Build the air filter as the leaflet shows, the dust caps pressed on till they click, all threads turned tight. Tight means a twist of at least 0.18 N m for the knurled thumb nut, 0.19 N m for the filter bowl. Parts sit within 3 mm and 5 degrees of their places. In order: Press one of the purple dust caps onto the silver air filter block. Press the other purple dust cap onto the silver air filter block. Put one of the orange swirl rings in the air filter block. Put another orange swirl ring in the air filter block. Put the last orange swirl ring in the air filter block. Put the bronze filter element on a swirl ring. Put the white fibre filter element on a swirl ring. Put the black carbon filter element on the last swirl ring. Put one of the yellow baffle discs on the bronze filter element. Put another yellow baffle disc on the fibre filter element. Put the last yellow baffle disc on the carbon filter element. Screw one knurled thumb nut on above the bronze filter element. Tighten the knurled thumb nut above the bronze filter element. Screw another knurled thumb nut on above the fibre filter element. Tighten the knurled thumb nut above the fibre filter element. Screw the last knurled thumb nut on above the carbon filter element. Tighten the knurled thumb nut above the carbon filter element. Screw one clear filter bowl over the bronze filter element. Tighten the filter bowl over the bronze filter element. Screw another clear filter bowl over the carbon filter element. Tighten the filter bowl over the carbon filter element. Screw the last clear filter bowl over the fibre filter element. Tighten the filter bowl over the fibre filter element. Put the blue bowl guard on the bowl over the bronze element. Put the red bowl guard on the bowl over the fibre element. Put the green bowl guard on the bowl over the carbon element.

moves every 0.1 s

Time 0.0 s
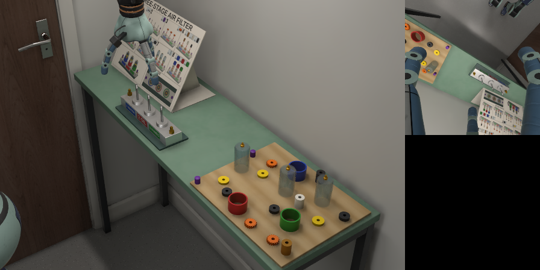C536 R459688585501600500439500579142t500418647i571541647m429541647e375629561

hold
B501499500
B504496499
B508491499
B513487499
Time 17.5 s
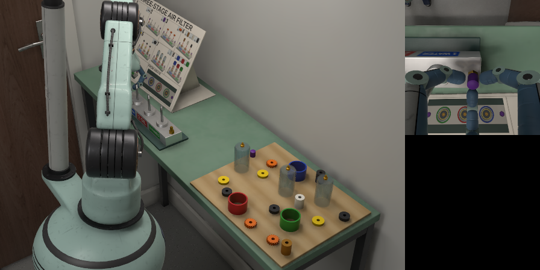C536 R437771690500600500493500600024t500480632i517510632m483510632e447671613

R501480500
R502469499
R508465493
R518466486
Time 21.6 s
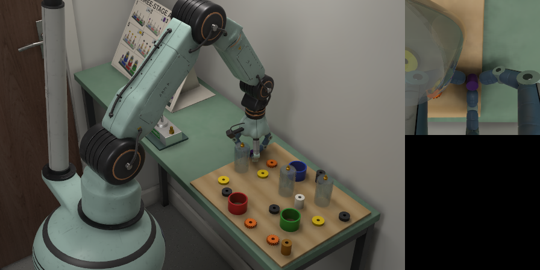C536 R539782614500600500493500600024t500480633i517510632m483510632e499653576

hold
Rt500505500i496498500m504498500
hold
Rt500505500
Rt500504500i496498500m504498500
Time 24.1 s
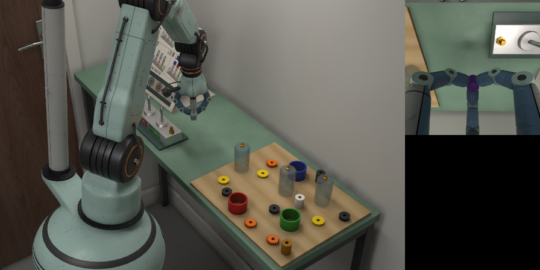C536 R490756629501600500493500600011t500487631i512507631m488507631e470634568

R456510514
R462515512
R473517509
R486516505
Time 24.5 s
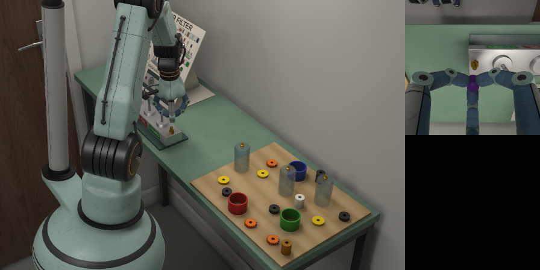C536 R476762634501600500493500600011t500487631i512507631m488507631e466636574

R495511502
R498505500500500500500t500513491
hold
hold
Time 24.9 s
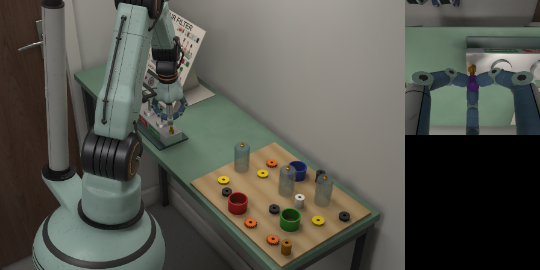C536 R475764634501600500493500600011t500487631i512507631m488507631e466637576

hold
R501503500500500501500
R502507500
R502510500
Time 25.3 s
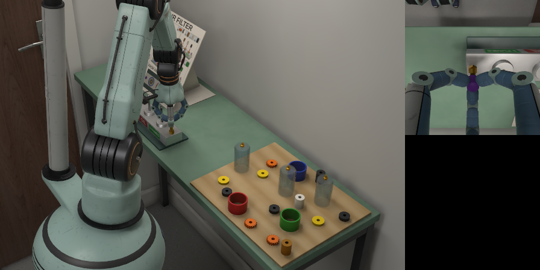C536 R476766634500600500493500600011t500487631i512507631m488507631e466638577

R501511500
R500510500
R500507500
hold
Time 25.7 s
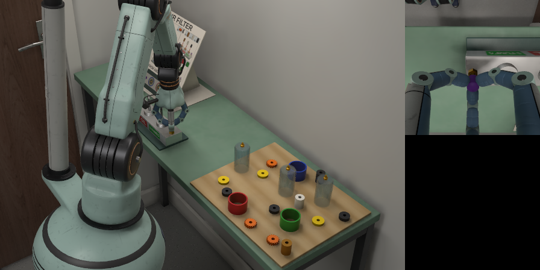C536 R476770634500600500493500600011t500487631i512507631m488507631e467639580

R500501500
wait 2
R500503500
R500506500
R500507500
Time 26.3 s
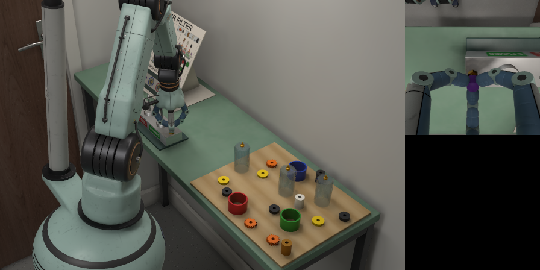C536 R476771634500600500493500600011t500487631i512507631m488507631e467640581

R500507500
R500507500
R500506500
R500507500
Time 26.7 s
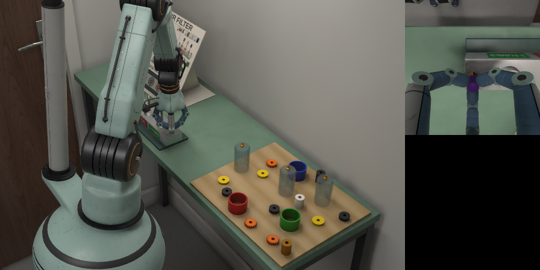C536 R476773634500600500493500600011t500487631i512507631m488507631e468641582

R500506499499501500500
R500504499
R500501500
R500499500t500512492i480490483m518488484
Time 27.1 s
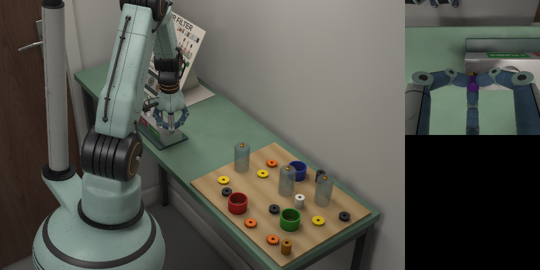C536 R476773634500600500493500600011t500487631i512507631m488507631e468641582

R500498499
R500497499
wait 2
Rt500507496i489494492m510493492
Rt500499500i499500500m501500500
Rt500498500i502501500m498501500
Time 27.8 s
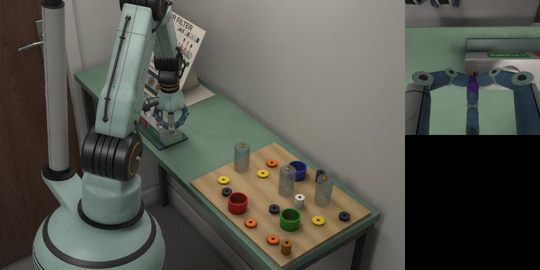C536 R476772634500600499493501600013t500486632i513508632m487508632e468641582

Rt500496500i504502500m496502500
R500499500t500489500i509505499m491505499
Rt500486501i513507500m487507500
Ri509505501m491505501
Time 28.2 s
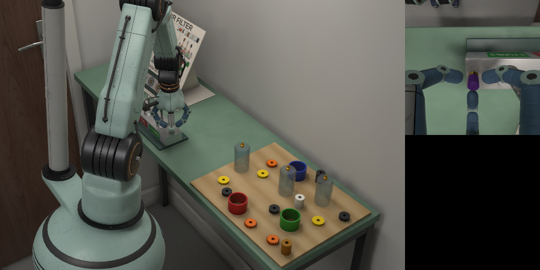C536 R476772634500600499493501600036t500474632i523513632m478513632e468641581

hold
hold
hold
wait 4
R500496500
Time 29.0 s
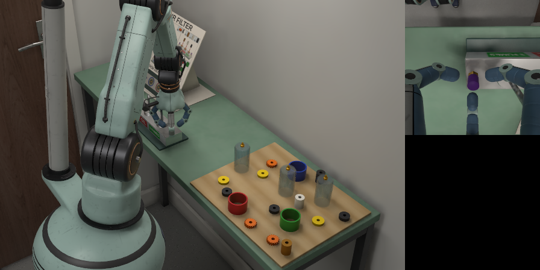C536 R476772634500600499493501600042t500471633i525514633m475514632e468641581

R500490500
R504482498500499500500
R511473496
R522470492
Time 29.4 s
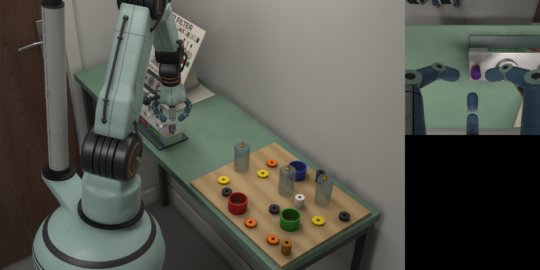C536 R477766633500600499493500600042t500471633i525514633m475514632e467637576

R534474486
R542482483500499500500
R547488482
R549492481500499500500
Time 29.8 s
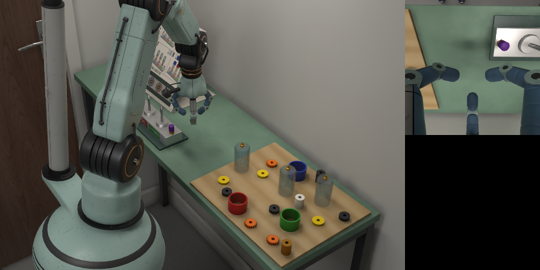C536 R493756627500600500492500600042t500471633i525514633m475514632e471634567

R548496481
R548499481499498499500
R549501481
R549503481500499499500
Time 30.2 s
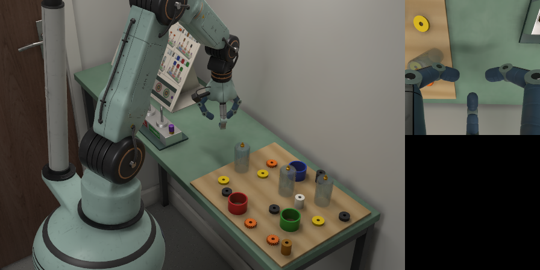C536 R517754617499600500489500599042t500471633i525514633m475514632e478635565

R549505481500499499500
R548509481
R547513482500499499500
R544518483
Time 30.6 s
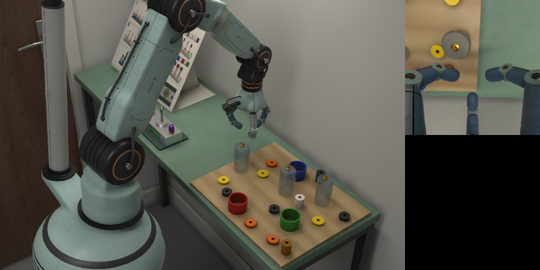C536 R535757610499600500488500599042t500471633i525514633m475514632e488640565

R541525484500499499500
R533532487500499499500
R524537491
R513533495500499499500
